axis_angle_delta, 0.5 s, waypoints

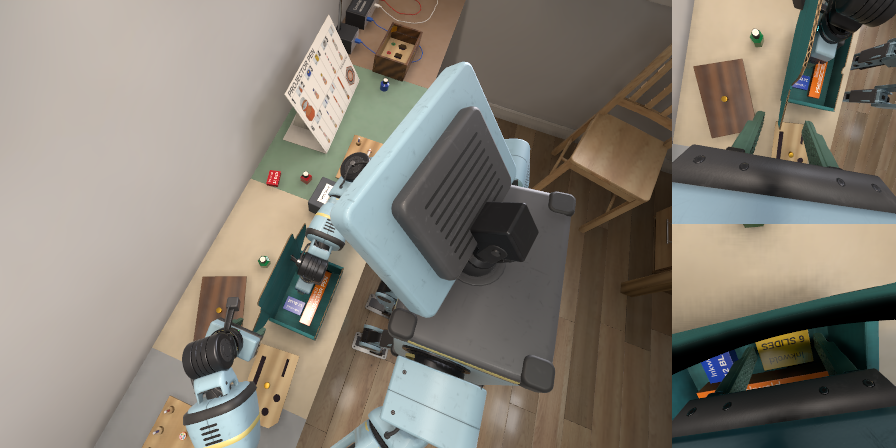R 364 48 21, 15 1 -99, -1 -100 -1, 79. L 416 253 244, -1 -34 -94, -100 1 1, 53. Base. Camera 216 239 1098, 11 -36 -93, -93 -37 3

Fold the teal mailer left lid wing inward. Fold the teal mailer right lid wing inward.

right position: -1.6 -1.4 11.2; rotation: 0.10 -0.06 0.99 7.1
base: 0.0 0.0 0.0
